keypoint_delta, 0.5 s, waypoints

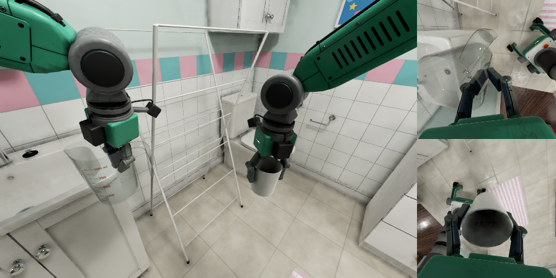R 148 302 319, 0 100 0, 99 0 14, 66. L -192 239 286, -19 97 12, 84 22 -49, 6. Base. Head -8 31. Camera 559, 0 52 86, 100 -1 0

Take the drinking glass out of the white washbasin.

R502500501509499500490500498 L503499501493499502503501497 B529371370
